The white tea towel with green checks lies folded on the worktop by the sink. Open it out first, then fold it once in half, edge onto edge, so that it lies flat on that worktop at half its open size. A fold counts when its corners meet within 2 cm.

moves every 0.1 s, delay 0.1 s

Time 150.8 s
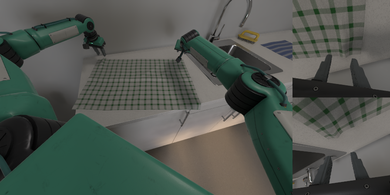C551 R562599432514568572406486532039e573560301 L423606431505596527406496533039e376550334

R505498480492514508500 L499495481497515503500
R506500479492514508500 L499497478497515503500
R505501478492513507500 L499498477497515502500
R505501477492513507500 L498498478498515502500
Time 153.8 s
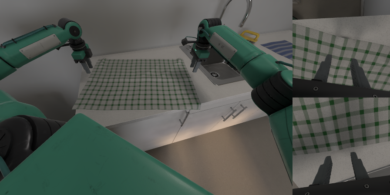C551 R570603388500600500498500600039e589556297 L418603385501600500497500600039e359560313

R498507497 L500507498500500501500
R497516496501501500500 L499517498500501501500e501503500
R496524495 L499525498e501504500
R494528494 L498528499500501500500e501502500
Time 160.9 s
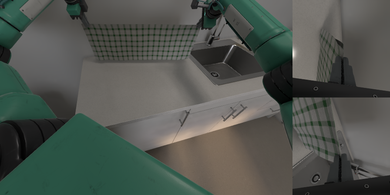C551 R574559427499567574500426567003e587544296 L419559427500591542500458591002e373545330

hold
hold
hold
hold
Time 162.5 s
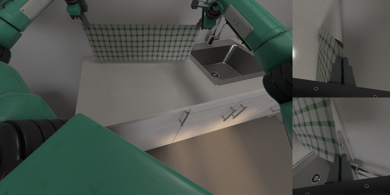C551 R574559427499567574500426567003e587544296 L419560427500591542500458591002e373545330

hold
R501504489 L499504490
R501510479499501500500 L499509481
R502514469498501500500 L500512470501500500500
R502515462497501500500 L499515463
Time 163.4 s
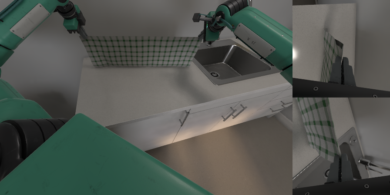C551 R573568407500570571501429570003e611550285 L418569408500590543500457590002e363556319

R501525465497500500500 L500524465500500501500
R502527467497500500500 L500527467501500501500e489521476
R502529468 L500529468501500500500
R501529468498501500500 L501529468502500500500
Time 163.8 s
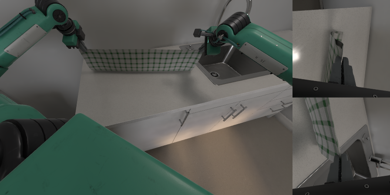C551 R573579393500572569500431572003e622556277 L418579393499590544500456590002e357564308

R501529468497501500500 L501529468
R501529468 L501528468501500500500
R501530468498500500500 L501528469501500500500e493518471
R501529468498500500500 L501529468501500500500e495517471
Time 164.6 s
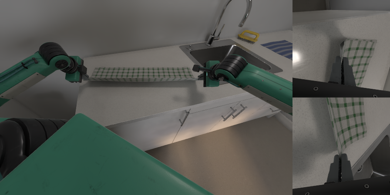C551 R573604367500576565501435576003e635569262 L419605367500587549500451587002e351579281

R500523475 L501522475501500500500e499507473
R500517481499500500500 L500516482e499504480
R501508489 L499509490e500502490
R501502496
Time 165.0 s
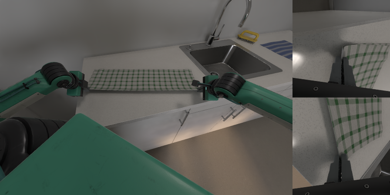C551 R573614357500577564501436577003e639574256 L419615358500587550500450587002e350583269

hold
hold
hold
hold
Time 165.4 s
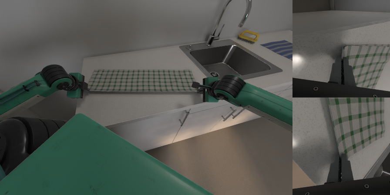C551 R573615356500577563500437577003e639574255 L419616356500587550500450587002e350583268

hold
hold
R501499499500500500523 L500499499501500500524
hold
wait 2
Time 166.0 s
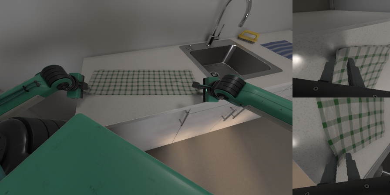C551 R573615356500577563500437577026e639574255 L419616356500586550500450586026e350583267

hold
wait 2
R500497497 L497498498
R501494494 L491498498
R503489491 L484497498
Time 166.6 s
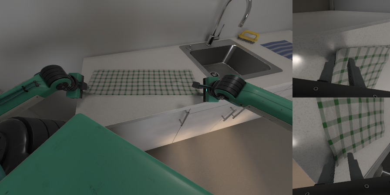C551 R573615355500578563500437578026e639574255 L418616356500586550500450586026e350583267

R504486488500500500510 L478496498500499500509e502505482
R505481489 L477491501497500500500e501502491
R504476491500500500520 L480484506494500500516e498495507
R502473494 L485477511490500500500e496486527
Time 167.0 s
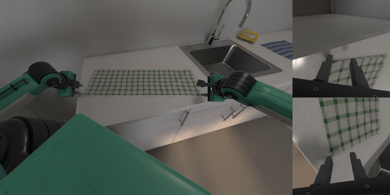C551 R575608351500577563500437577045e641571253 L408613357500588548500452588044e351585261

R501470497500500500509 L490470516486500501510e496482546
R502467499 L493465518484500500500e499478554
R502467499500500500510 L494464517484499500509e502478552
R501466498 L493464516484499500500e504475548
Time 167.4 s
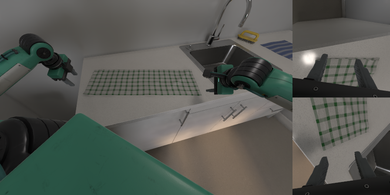C551 R575596350500577563500437577055e642564252 L404602363500595530500470595055e350578277

R500466498500500500505 L493464516484500500506e506469545
R500471499 L495468514486500500500e508472540
R501478499 L496475511489500500500e508478531
R501485499 L497484507493500500500e506487520
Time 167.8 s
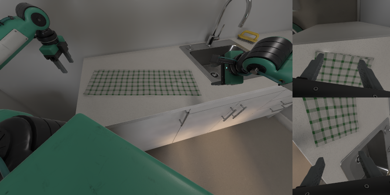C551 R575582350500578563500437578070e642556253 L401587371500600507500493600070e352566296

Le503494509
hold
L501499498
hold
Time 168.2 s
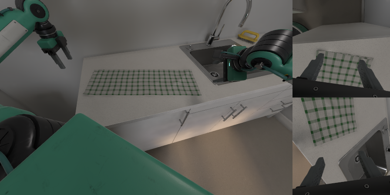C551 R576579350500578563501437578070e642554253 L400583373500600500500500600070e353563300

hold
hold
R500500499
hold
hold
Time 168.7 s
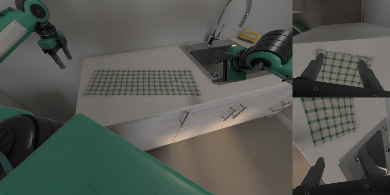C551 R575579350500578563501437578070e642555253 L400583373500600500500500600070e353563300

hold
hold
hold
hold
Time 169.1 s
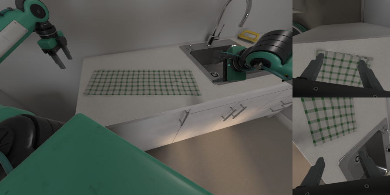C551 R575579350500578563501437578070e642555253 L400583373500600501500499600070e353563300

hold
hold
hold
hold
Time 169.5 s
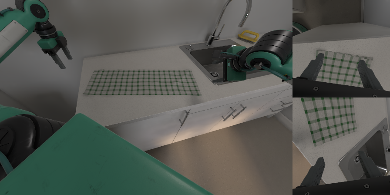C551 R575579350500578563501437578070e642555253 L400583373500600501500499600070e353563300

done
